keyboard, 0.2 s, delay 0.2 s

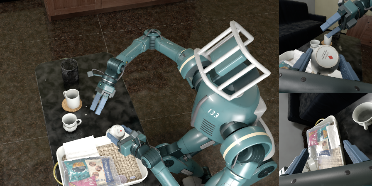R -126 1293 1056, -38 62 -68, -30 61 73, 90. L -29 1300 945, -65 22 73, 76 12 64, 65. Camera 1483, 4 74 67, 100 -5 0

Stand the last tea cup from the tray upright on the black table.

R> d16 r14 s10 k6 q1 l5 z4 L> d7 r19 s6 i5 e2 j7 x10
